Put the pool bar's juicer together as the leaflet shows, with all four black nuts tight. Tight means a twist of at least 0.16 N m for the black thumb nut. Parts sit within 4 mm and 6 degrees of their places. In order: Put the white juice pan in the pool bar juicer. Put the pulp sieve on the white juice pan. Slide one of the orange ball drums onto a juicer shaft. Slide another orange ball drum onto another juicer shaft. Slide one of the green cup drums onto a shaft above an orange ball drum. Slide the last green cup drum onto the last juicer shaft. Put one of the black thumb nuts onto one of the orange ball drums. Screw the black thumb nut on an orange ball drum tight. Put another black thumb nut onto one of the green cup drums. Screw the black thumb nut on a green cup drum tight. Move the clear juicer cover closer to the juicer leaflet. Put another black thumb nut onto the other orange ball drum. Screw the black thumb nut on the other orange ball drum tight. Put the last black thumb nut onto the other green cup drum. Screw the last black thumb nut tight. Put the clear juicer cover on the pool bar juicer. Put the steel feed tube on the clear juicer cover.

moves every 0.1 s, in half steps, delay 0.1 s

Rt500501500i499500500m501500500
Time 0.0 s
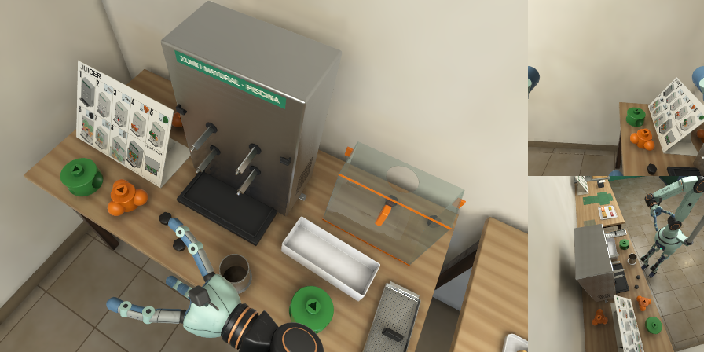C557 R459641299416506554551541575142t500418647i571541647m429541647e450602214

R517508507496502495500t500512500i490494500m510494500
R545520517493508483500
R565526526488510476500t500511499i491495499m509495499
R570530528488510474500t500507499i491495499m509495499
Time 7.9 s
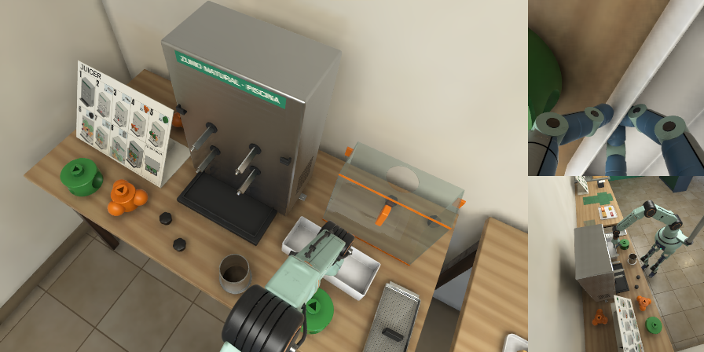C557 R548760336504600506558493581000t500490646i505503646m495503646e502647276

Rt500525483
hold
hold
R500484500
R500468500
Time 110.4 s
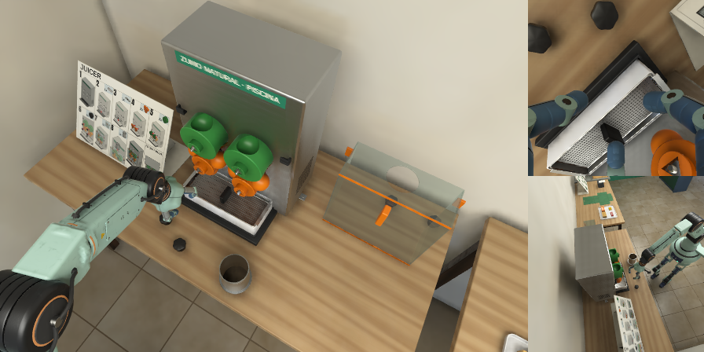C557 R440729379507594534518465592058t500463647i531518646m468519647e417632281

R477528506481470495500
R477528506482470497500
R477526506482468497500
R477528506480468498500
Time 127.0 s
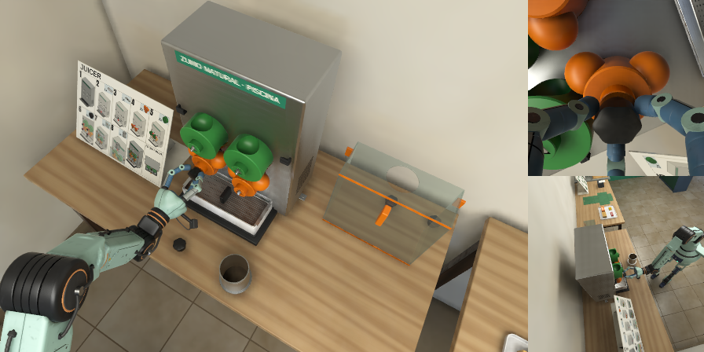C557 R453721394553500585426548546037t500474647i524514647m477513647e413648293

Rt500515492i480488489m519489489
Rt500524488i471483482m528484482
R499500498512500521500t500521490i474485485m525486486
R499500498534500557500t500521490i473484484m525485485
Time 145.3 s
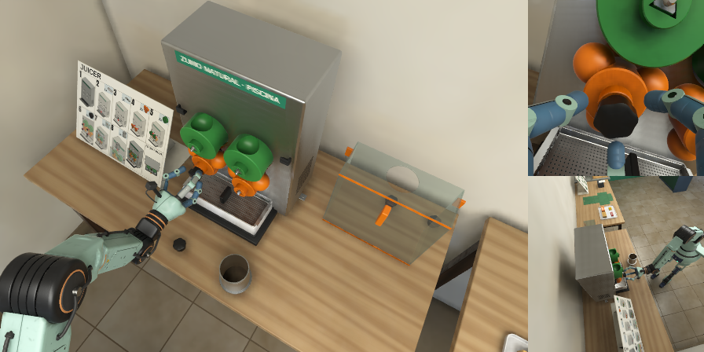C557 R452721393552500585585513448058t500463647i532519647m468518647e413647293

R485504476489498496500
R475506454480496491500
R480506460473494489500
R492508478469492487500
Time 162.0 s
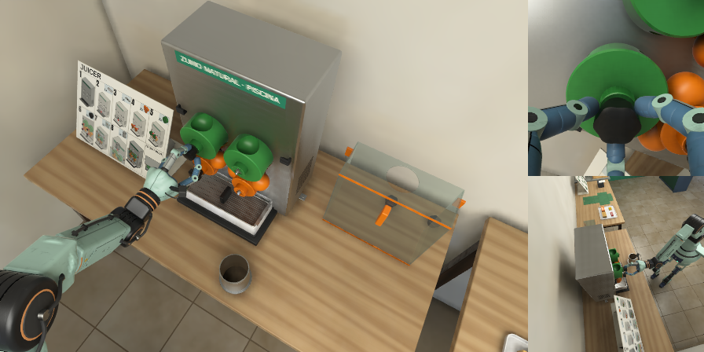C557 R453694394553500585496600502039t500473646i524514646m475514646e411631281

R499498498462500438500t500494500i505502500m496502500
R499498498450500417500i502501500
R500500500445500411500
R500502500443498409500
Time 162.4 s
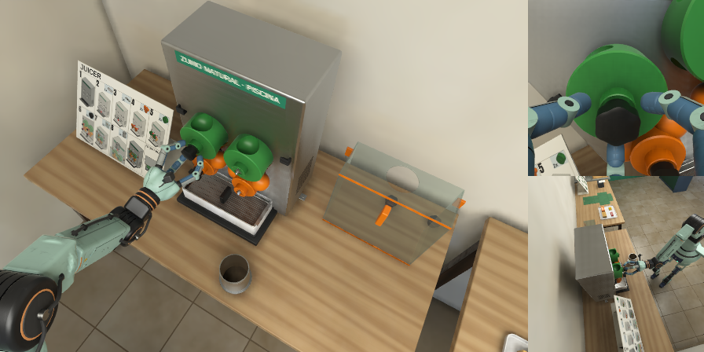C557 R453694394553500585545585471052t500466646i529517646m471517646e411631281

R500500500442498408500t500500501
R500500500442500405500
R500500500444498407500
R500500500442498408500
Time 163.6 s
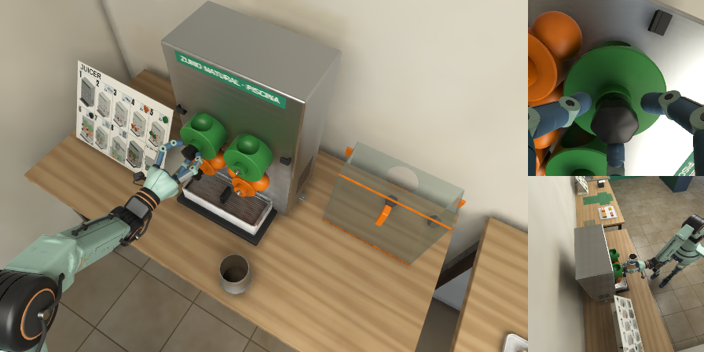C557 R453694394553500585507400496052t500466647i529517646m471517646e411631281

R500500500442500408500
R500500500443500409500
R500500500443500409500
R500500500444500407500
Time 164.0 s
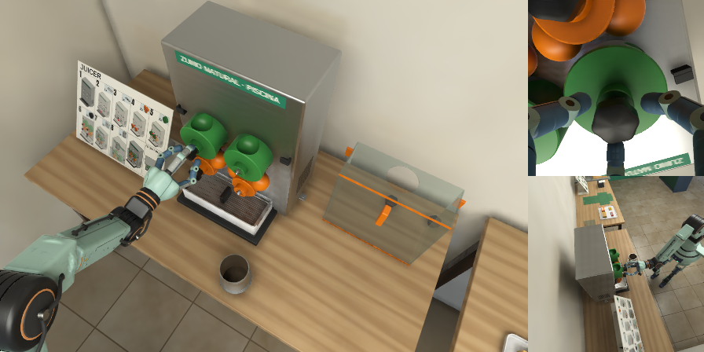C557 R453694394553500585442427536052t500466647i529517646m471517646e411631281

R500500500444498407500
R500500500442498408500
R500500500443500409500
R500500500447500414500
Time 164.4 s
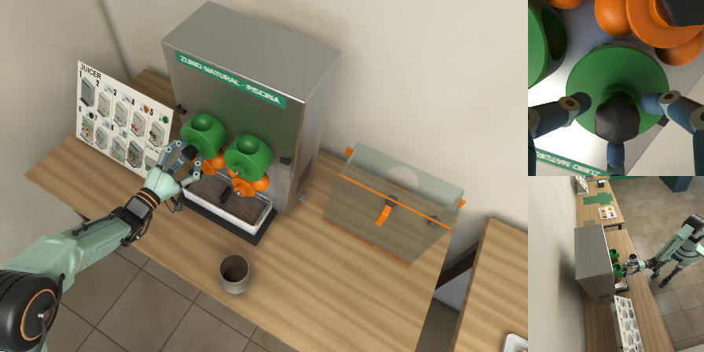C557 R453694394553500585416513552052t500466647i529517646m471517646e411631281

R500500500467500447500
hold
hold
hold
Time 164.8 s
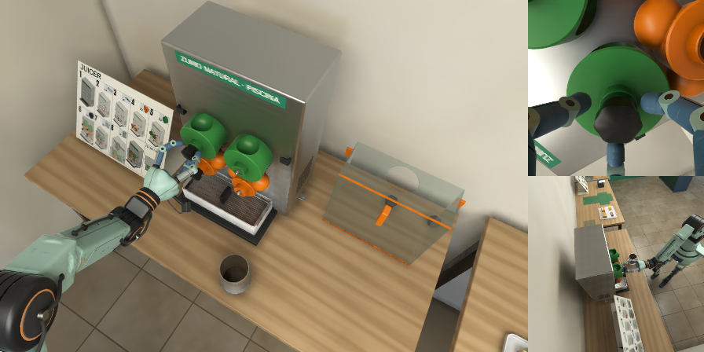C557 R453694394553501585422539549052t500466647i529517646m471517646e411631281

Rt500512500i491494501m510495501
hold
Rt500505500i493496500m507497500
Rt500506497i491495496m509495496
Rt500515492i480489489m518489489
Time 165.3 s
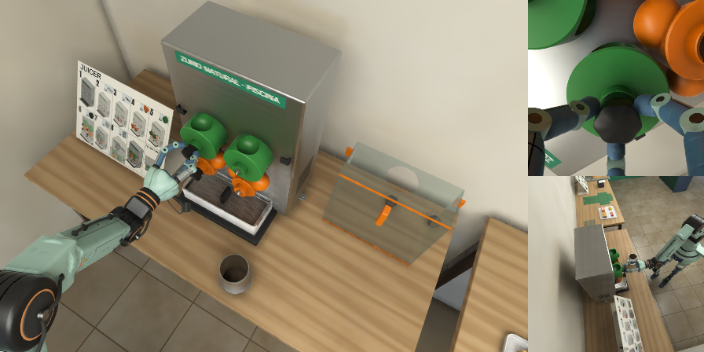C557 R453694394553501585422539549037t500475647i524514648m477513648e411631281

Rt500523488i471484482m527484482
R499500498514500520500t500518492i476486487m522488488
R499500498536500556500t500520491i474484485m525486486
R499500498551500580500t500523489i471483482m527485483
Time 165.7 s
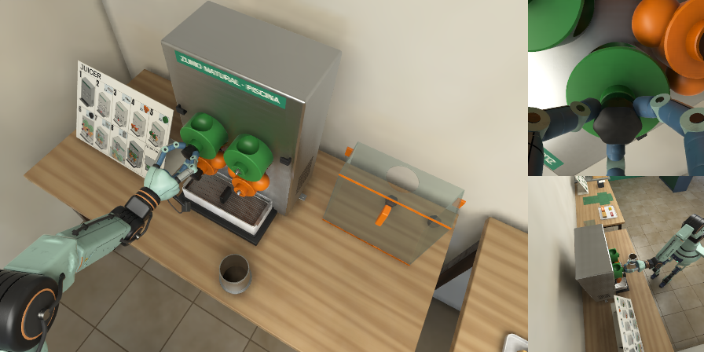C557 R453694394553500585420532550033t500476646i523513646m479512646e411631281

R499500498555500589500t500525487i468482479m530483480
R499500498555500589500
R496498498555502589500
R496498498555502592500
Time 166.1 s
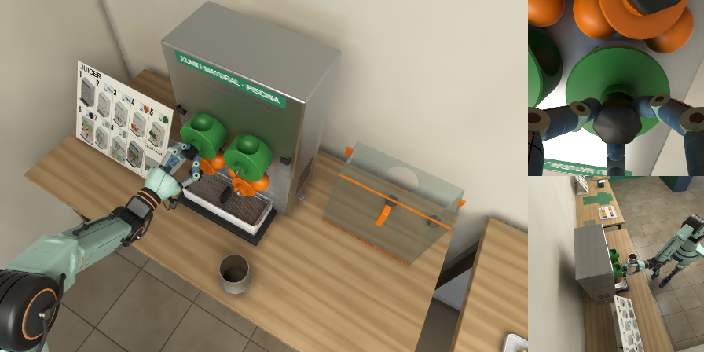C557 R453694394553500585423459548033t500476646i523512646m479512646e412631281

R496498498555500589500
R496498498557500588500
R496498498555500589500
R496496498557500591500
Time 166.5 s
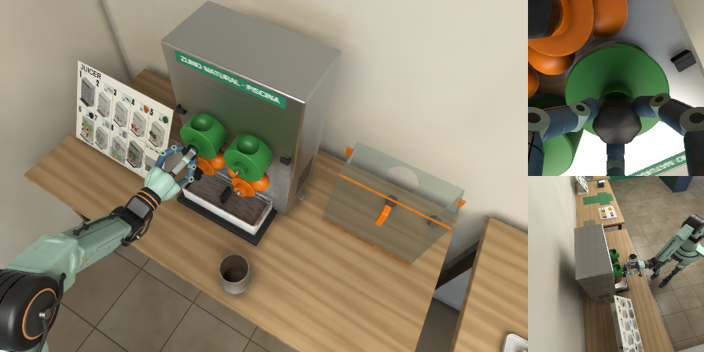C557 R453694394553500585472406518033t500476646i523512646m479512646e411631281

R496496498555502589500
R496496498557502591500
R496496498557502591500
R497496497557502588500
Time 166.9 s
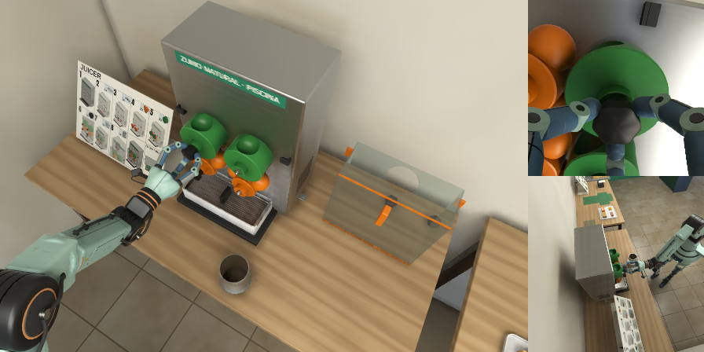C557 R453695395553501585539411476033t500476646i522512646m479511646e411631281

R497496497558502589500
R497494497558502592500
R497494497555500589500
R497496497555502589500
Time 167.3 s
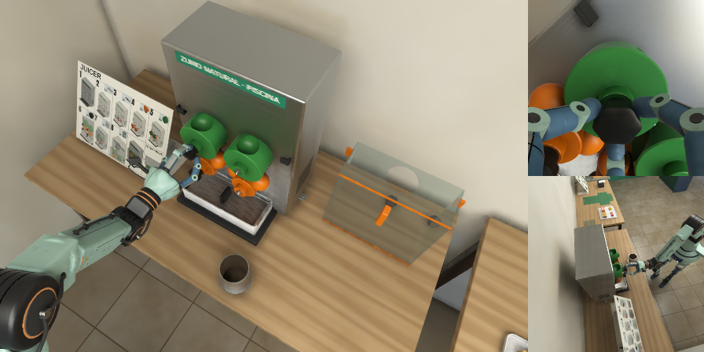C557 R453695395553501585581472449033t500476646i522513646m479512646e411631281

R499496496557502591500
R499496496557502591500
R499496496557502591500
R499496496554502588500
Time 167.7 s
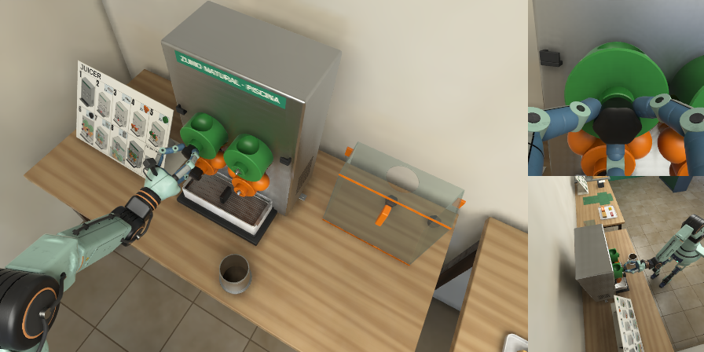C557 R453694395553500585569559457033t500477645i522513646m479512646e411631281

R499496496554502588500i469481479
R499498496557502591500
R499498496556502593500
R499498496543500571500
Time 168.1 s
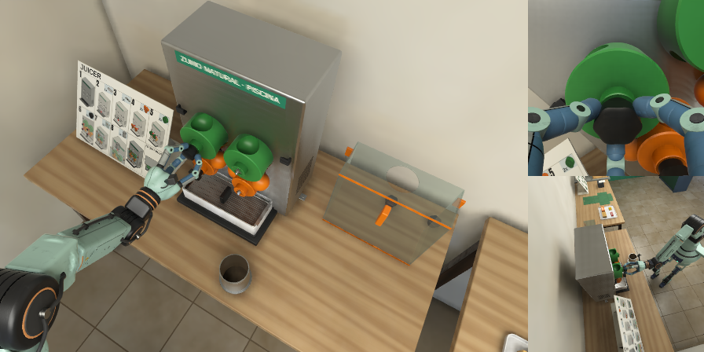C557 R453694395553500585521597487033t500477645i522513646m479512646e411631281

R499498496521500535500
hold
hold
R499498496499502498500t500519491i475485486m524487486
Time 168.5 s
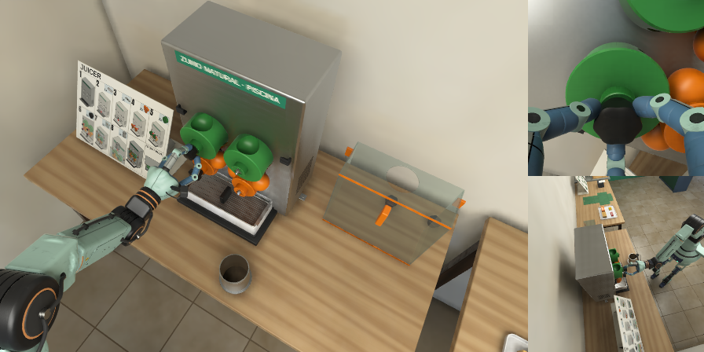C557 R453694395553500585489599507033t500477645i523513646m479512646e411631281

R499498496497500497500t500507498i491494497m509495497
R499500496496500495500t500499500i501500500m499500500
R500500497496500493500t500497500i502501500m497501500
R500500497488500479500t500495499i504502499m497502499
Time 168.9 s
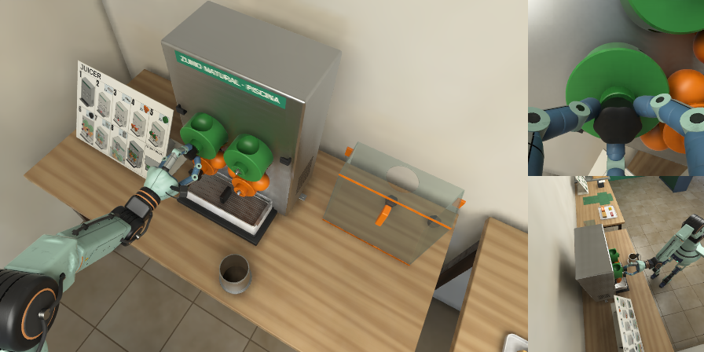C557 R453694395553501585491599505035t500475646i523514647m478512647e411631281

R500498497475500461500t500492500i506503500m494505500
R500498500461500437500i505503500m493505500
R500500500448500416500t500496501m496503500
R500502500443500409500
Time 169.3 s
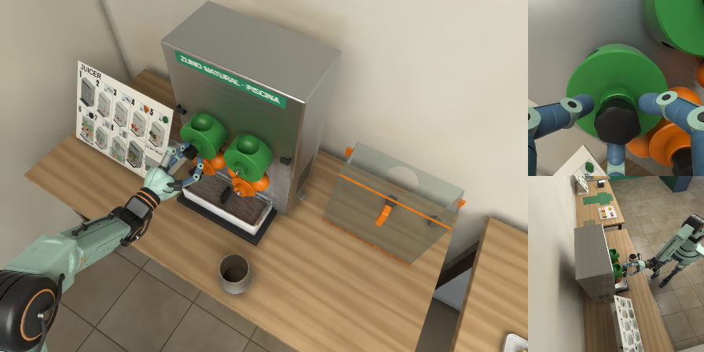C557 R453694394553500585520597487049t500468646i529516646m472516646e411631281

R500500500441498406500
R500500500444498407500
R500500500444498407500
R500500500442500408500
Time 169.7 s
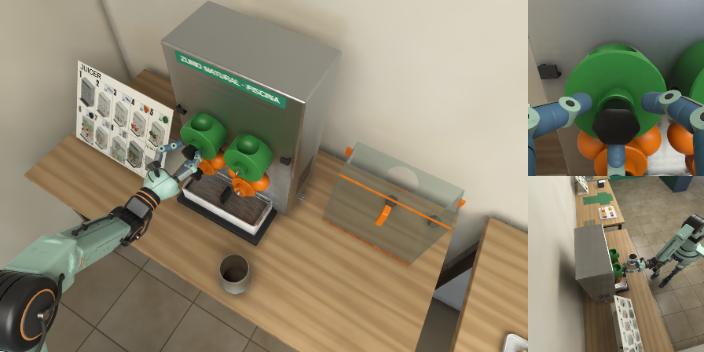C557 R453694394553500585574548453052t500466646i530517646m470517646e411631281

R500498500442500405500
R500500500442498405500
R500500500443498409500
R500500500443500409500
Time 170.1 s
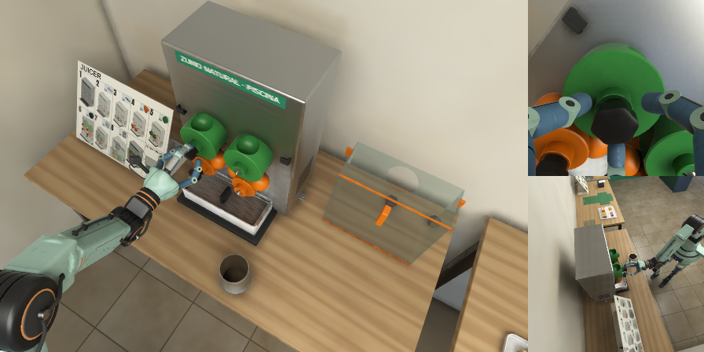C557 R453694394553500585580466450052t500466646i530517646m471517646e411631281

R500500500442500405500
R500500500442500408500
R500500500443500409500
R500500500443498409500
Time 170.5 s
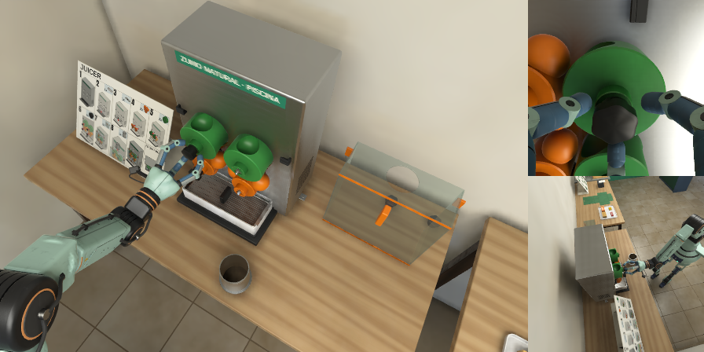C557 R453694394553500585533408480052t500466646i530517646m471517646e411631281

R500500500442498408500
R500500500444500407500
R500500500444500407500
R500500500442498408500
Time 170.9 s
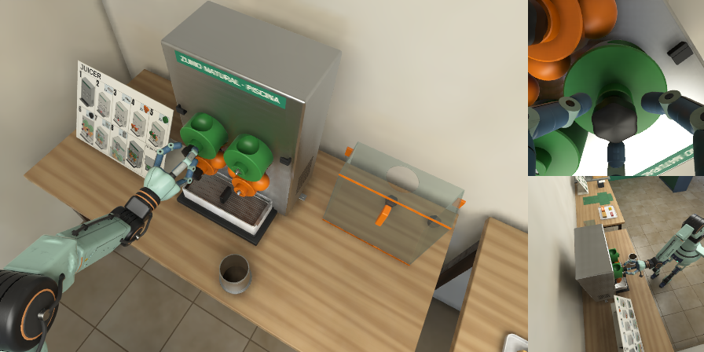C557 R453694394553500585465409522052t500466646i530517646m471517646e411631281

R500500500442498408500
R500500500444500407500
R498500501442500405500
R498500501442500408500
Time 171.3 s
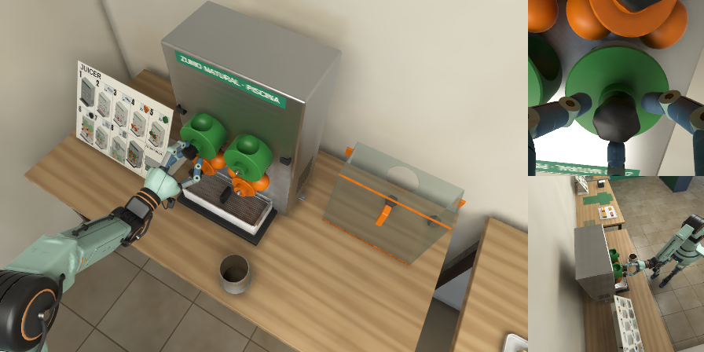C557 R453694394553500585419470551052t500466646i530517646m471517646e411631281

R500500500447500414500
R500500500468500449500
R500500500489500483500
hold
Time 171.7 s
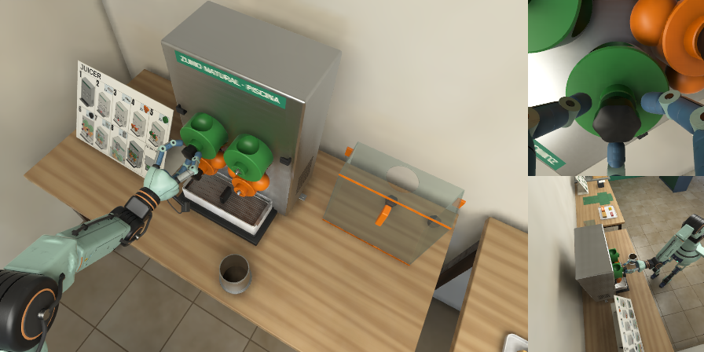C557 R453694394553501585421537549052t500466646i530517646m471517646e411631281

hold
Rt500505500i495497500m504497500
Rt500511500i490494500m509494500
Ri490494500m509494500
Rt500503499i496498499m504498499
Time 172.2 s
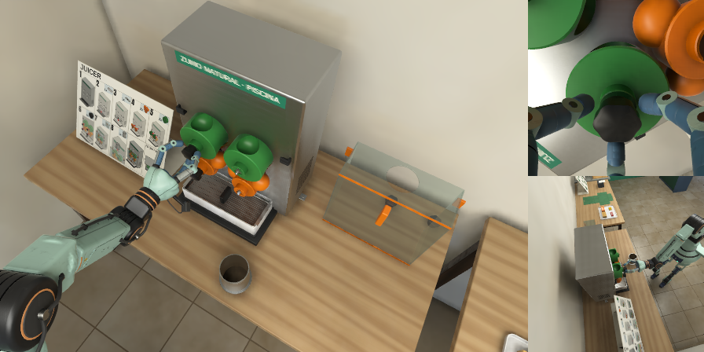C557 R453694394553501585422538549043t500471646i526515646m474515646e411631281

Rt500510495i486492493m513493494
Rt500519491i476486486m522488488
R500500500504500505500t500518492m521488489
R499500498523500538500m519489490
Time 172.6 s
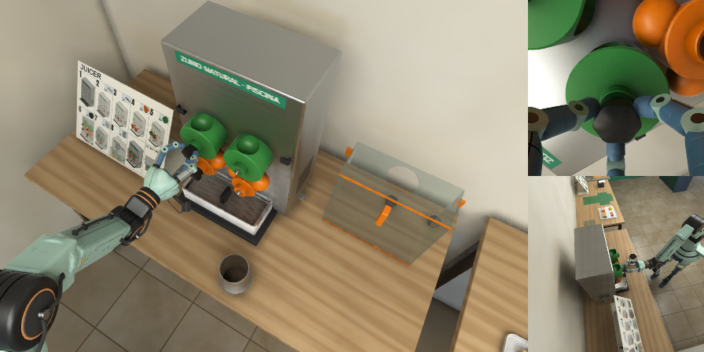C557 R453694395553501585422538549034t500475646i523513646m479512645e411631281

R499500498544500572500
R499500498554500588500t500518491i476486486m521488488
R499500498555502589500t500521490i473484484m524487486
R499500498555502589500t500524488i470482481m527485483
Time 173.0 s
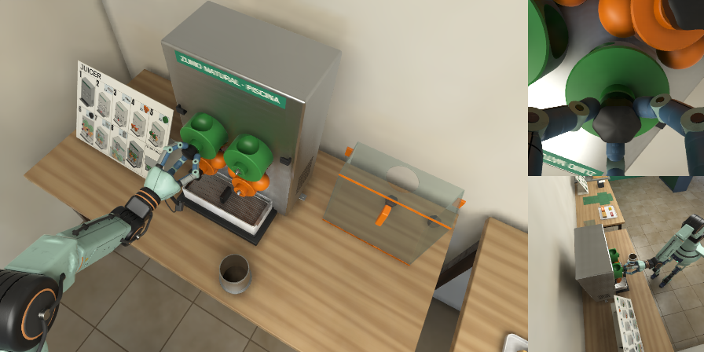C557 R453694394553500585416486552033t500475646i522513646m479511645e411631281

R499500498557500591500t500525487i469482480m528484482
R497498500557500591500
R497498500557500591500
R497498500554500588500
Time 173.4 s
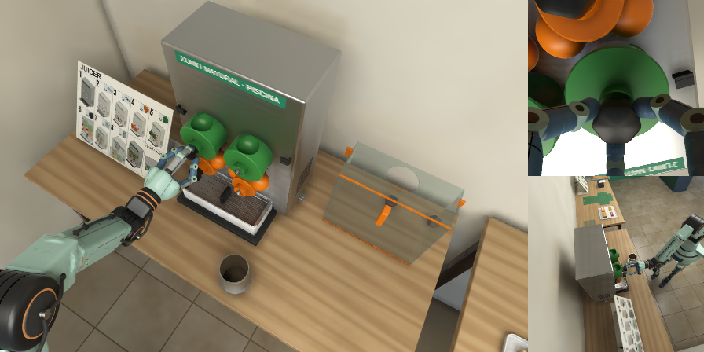C557 R453694394553500585451419531033t500476645i522513645m479511645e411631281

R497498500555500589500
R497498500555502589500i471481480
R497496500555502589500
R497496497555500589500
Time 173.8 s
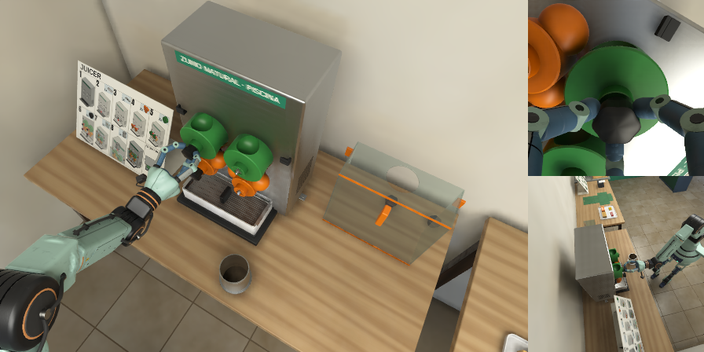C557 R453694395553501585516402491033t500476645i521513645m479511645e411631281

R497496497556500586500i471481481m529486482
R499496498555502589500
R496496498557502591500
R497496497558502592500
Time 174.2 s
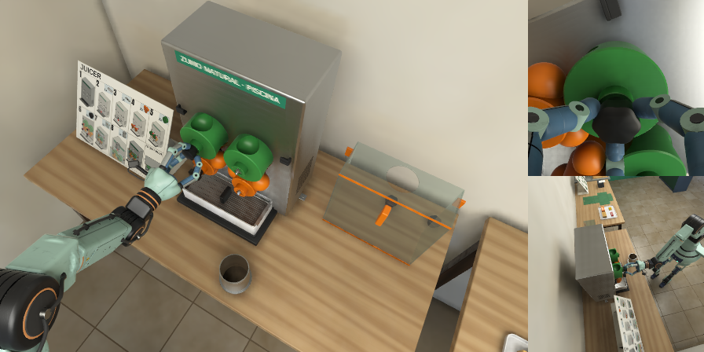C557 R453695395553501585570444457033t500476645i522513645m479511645e412631281

R499496498557502591500
R497496497555502589500
R497496497554502588500
R499496496557502591500t500524488i471480480m529485481
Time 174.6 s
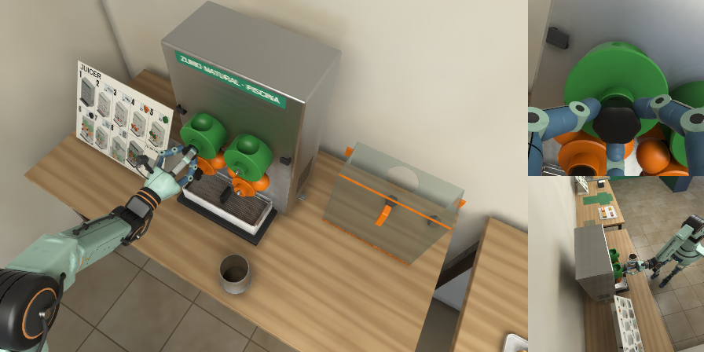C557 R453694395553501585583521448033t500476645i522513645m479511645e411631281

R499496496557502591500
R499496496555502589500
R499496496555502589500
R499498496555502589500
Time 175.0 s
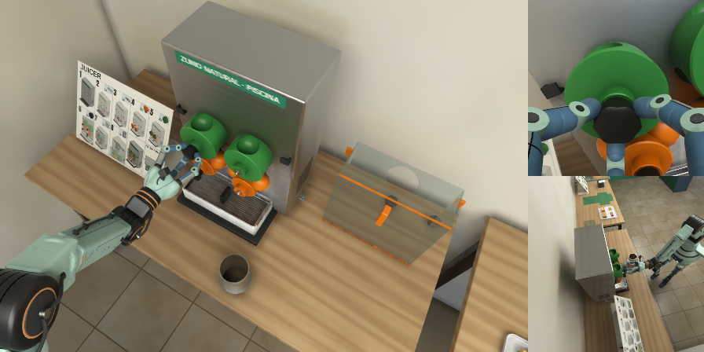C557 R453694395553500585536590477033t500476645i522513645m479512645e411631281

R499498496550502583500
R499498496532500551500
R499498496512500518500
hold
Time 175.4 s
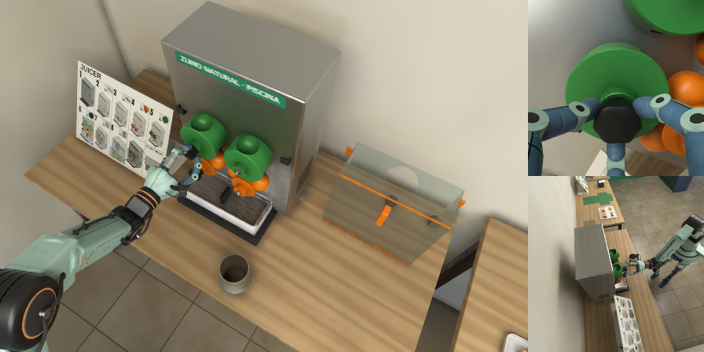C557 R453694395553500585491599506033t500476645i522513646m479512645e411631281

hold
R500498497497500497500t500518491i477484486m523488487
R500498497496500495500t500506498i492494497m508496497
R500498497496502495500t500499500i501500500m499501500
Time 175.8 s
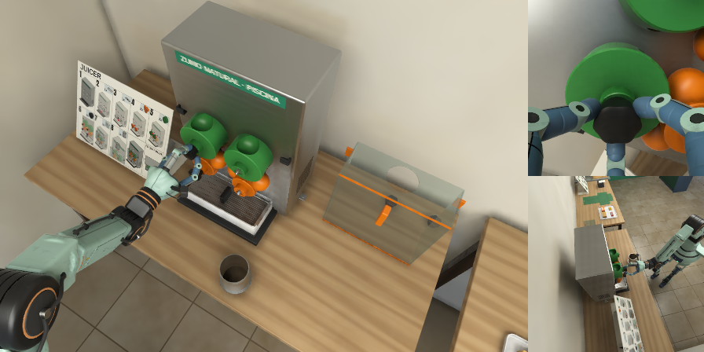C557 R453694395553500585490599506033t500476645i522513646m479512645e411631281

R500498497496502493500t500497500i503501500m498502500
R500500497488500479500t500495500i504501500m497502500
R502500499475498461500t500492500i505502500m494503500
R500500500462500438500t500494501m494504501
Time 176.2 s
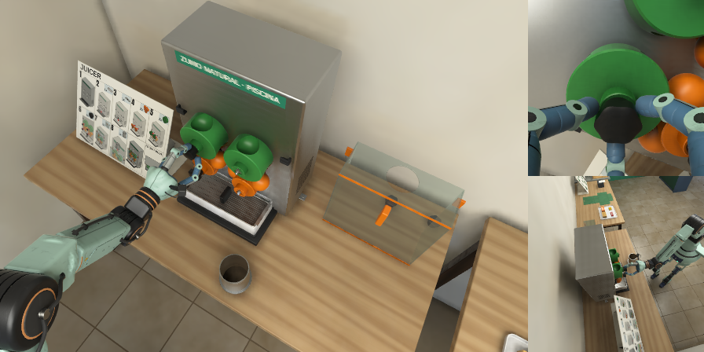C557 R453694394553500585498600501040t500473645i525515646m476514646e411631281

R500500500451500421500t500496501
R500500500447500414500m498501501
R500500500446498412500
R500502500445498411500
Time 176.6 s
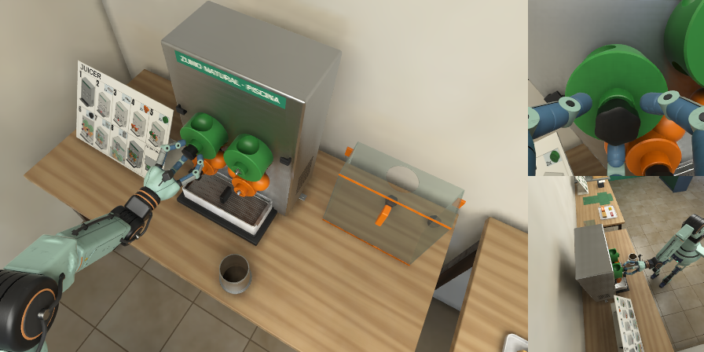C557 R453694394553500585549582469051t500467646i529517646m470517647e411631281

R500500500446500412500
R500500500445500411500
R500500500446498412500
R500500500445498411500
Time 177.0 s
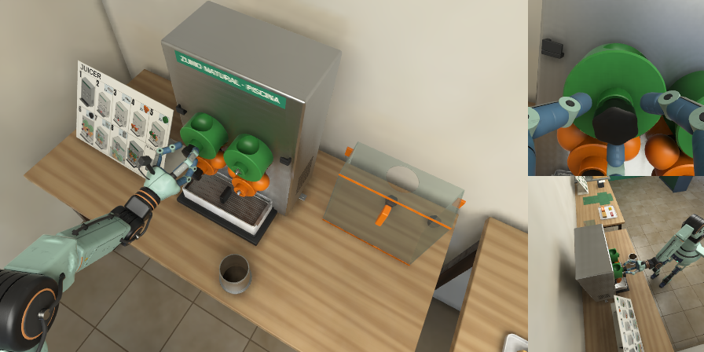C557 R453694395553500585584516447051t500466646i529517646m470517647e411631281

R500500500446500412500
R500500500446500412500
R500500500446498412500
R500500500446498412500
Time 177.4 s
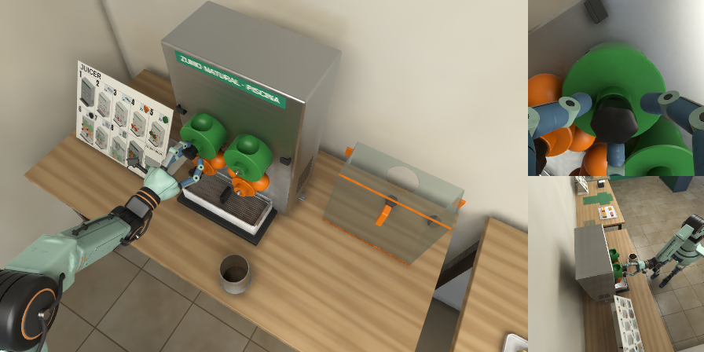C557 R453694394553500585568440458051t500466646i529517646m470517647e411631281

R500500500445500411500
R500500500447500414500
R500500500446498412500
R500500500446498412500
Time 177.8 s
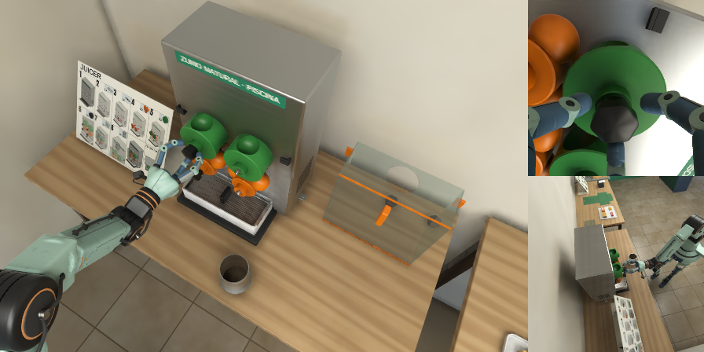C557 R453694394553500585503400498051t500466646i529517646m470517647e411631281

R500500500446500412500
R500500500445500411500
R500500500449500420500
R500500500469500450500
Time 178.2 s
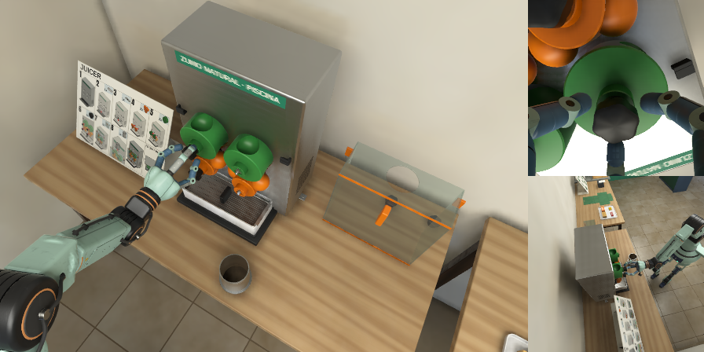C557 R453694395553500585448421533051t500466646i529517646m470517647e411631281

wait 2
R500500500500500500500
hold
Rt500505500i496497500m506497500
Rt500504500i498498500m503498499
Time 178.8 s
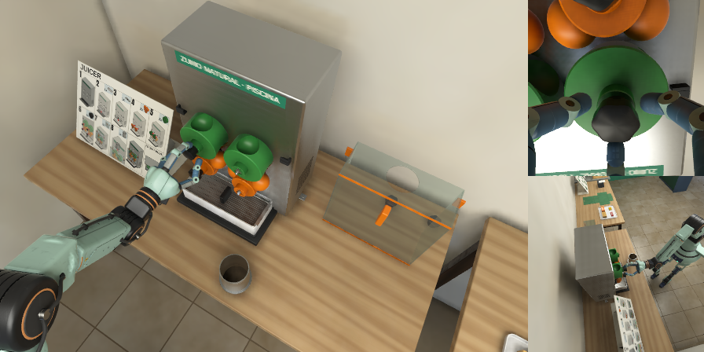C557 R453694395553500585433440543051t500466646i529517646m470517647e411631281

Rt500508498i490494497m511494496
Rt500504500i497498500m504498500
Rt500504501i497499501
Rt500503499i496498499m503498499
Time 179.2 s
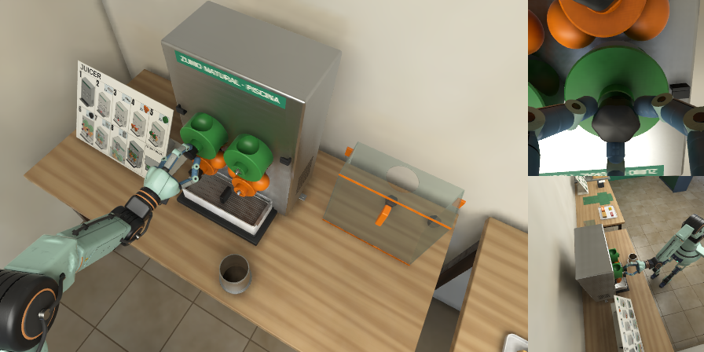C557 R453694395553500585433439543037t500473646i524513645m478513645e411631281

Rt500513494i482490491m517490491
Rt500523488i471483482m528484482
R500498500504500505500t500525488i469482480m530483481
R499498498522500536500t500523488
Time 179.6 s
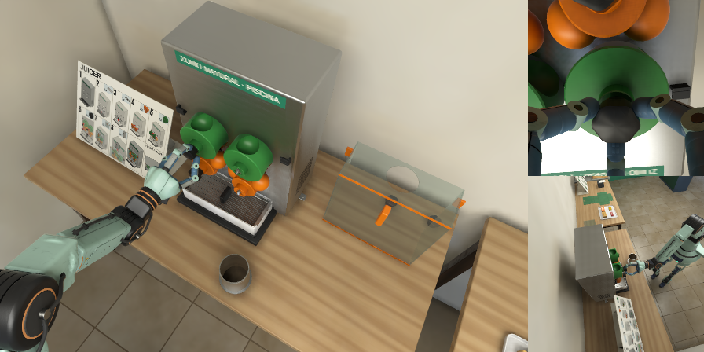C557 R453694395553500585433439542033t500475645i522513645m479512645e411631281

R499500498542500567500i470483481m528484482
R499500498549500579500
R499500498552500584500
R497498500553500586500
